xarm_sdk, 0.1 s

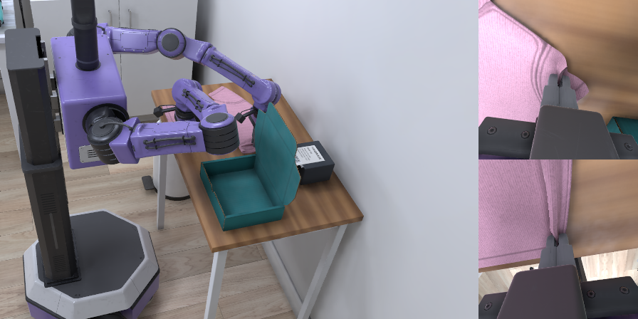R 333 -44 15, 0 0 -100, -1 -100 0, 4. L 580 -88 14, 0 0 -100, -1 -100 0, 4. Base. Camera -65 -1279 1151, 33 66 -67, 93 -33 13
right.set_servo_cartesian([332.9, -44.3, 14.6, -179.9, -0.2, -0.4])
right.set_gripper_position(37)
left.set_servo_cartesian([579.9, -88.3, 14.4, -179.9, -0.2, -0.3])
left.set_gripper_position(39)
base.move(0.0, 0.0, 0.0)

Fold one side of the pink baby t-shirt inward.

right.set_servo_cartesian([333.7, -44.7, 12.3, -180.4, -0.1, -0.5])
right.set_gripper_position(49)
left.set_servo_cartesian([580.2, -87.9, 11.8, -180.1, 0.0, -0.3])
left.set_gripper_position(48)
